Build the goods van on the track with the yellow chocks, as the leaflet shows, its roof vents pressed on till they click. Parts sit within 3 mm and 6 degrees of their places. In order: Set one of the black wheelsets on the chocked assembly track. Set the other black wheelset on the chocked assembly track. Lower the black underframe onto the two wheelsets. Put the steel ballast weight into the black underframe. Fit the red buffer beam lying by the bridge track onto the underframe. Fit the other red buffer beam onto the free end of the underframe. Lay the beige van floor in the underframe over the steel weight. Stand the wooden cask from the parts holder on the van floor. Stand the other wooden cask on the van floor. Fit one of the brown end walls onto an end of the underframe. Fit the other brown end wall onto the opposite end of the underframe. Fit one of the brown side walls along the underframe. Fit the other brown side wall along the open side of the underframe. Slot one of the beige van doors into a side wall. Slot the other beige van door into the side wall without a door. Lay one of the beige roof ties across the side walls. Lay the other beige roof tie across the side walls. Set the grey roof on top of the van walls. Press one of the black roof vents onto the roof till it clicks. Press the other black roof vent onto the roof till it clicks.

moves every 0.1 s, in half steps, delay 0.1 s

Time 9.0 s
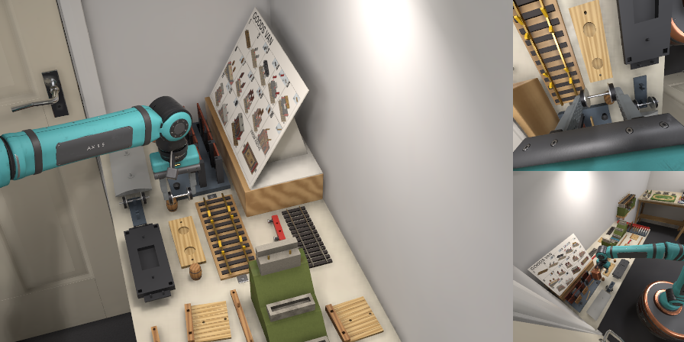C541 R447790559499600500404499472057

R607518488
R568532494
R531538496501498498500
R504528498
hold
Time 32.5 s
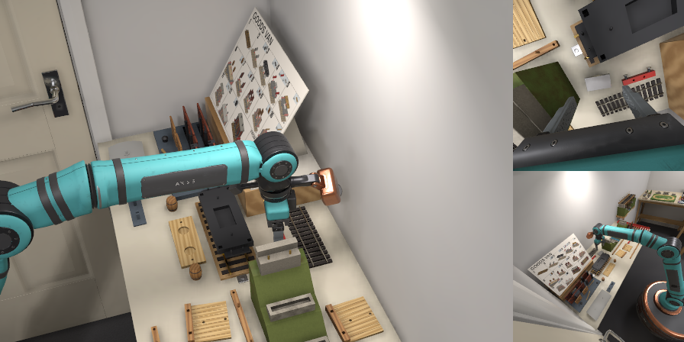C541 R501792519500600500493500600084

R504568500
R499534502
R497510501
hold
hold
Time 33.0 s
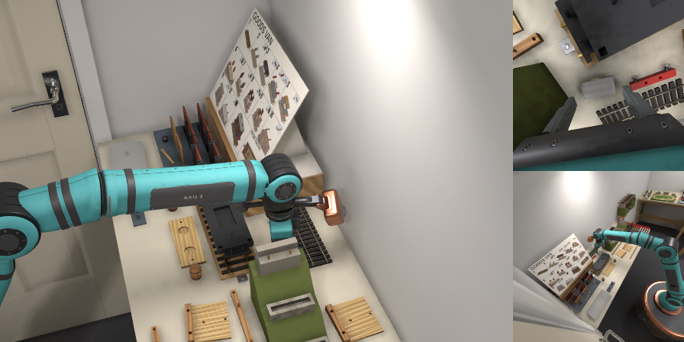C541 R502802519500600500494500600084

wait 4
R497516501500502500500
R497536501
R497546501
R497538501
R497520501
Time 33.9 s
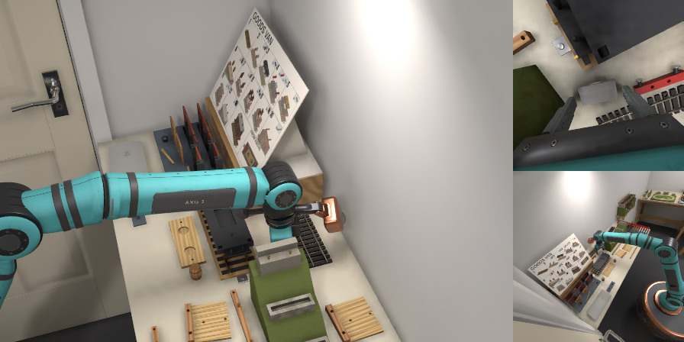C541 R502809519500600500495500600084

hold
hold
hold
R498498499500500500479
hold
hold
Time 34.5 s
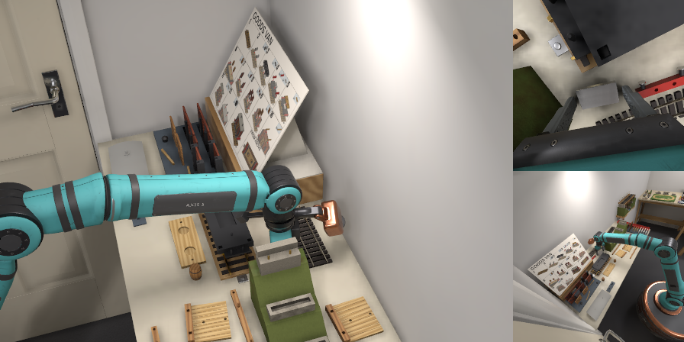C541 R502810519500600500495500600072

R497496501
hold
hold
R497496501500500500490
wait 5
R496468502
R492436505
R480400513501496498500
R462386526501492498500
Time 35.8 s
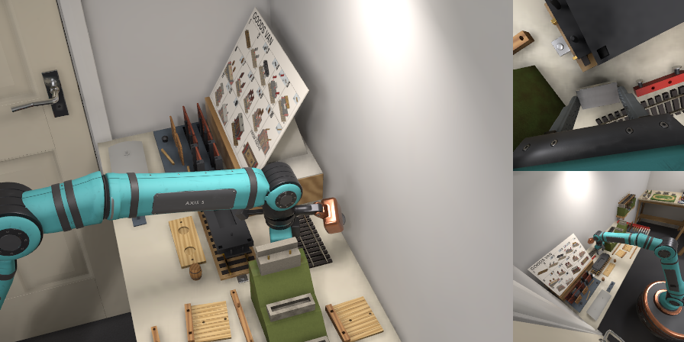C541 R501804520500600500495500600070

R435396546500488500500
R414416564500484500500
R396448576500480500500
R390468582500478500500
R393488578500478500500
